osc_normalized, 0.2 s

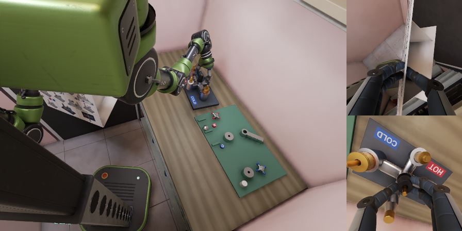R 610 -517 968, 2 2 -100, 58 81 3, 22, tips 0 -20 145, 12 20 147, -12 18 146. L 406 223 1072, -4 29 -96, 94 -32 -13, 0, tips 0 7 144, 12 -6 146, -12 -7 146. Base. Camera -175 -321 1671, 56 -4 -82, 5 -100 8

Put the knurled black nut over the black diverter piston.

[0.000, 0.000, 0.013, 0.000, 0.000, 0.000, 0.60, 0.000, -0.034, 0.008, 0.000, 0.040, 0.007, 0.000, 0.033, 0.008, 0.000, 0.000, 0.000, 0.000, 0.000, 0.000, 1.00, 0.000, 0.000, 0.000, 0.000, 0.000, 0.000, 0.000, 0.000, 0.000, 0.000, 0.000, 0.000]
